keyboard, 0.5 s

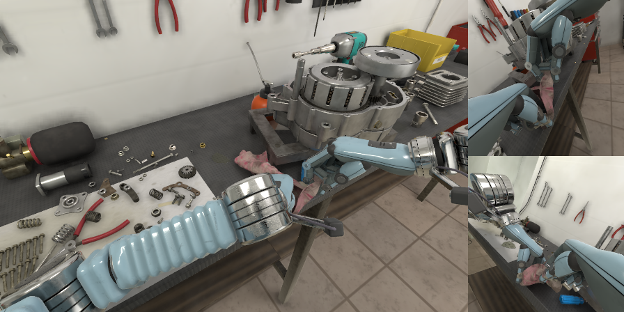R 166 359 314, -28 95 -12, -80 -16 58, 0, tips 17 83 125, 18 94 128, 6 70 80, -10 65 58, -22 62 51. L 108 433 299, 18 97 -16, -20 -12 -97, 0, tips 17 -81 126, 18 -96 128, 6 -64 79, -7 -158 122, -21 -61 53. Head -19 41. Camera 1357, 0 66 75, 100 0 0

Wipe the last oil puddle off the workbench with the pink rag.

R> d2 s10 L> s11
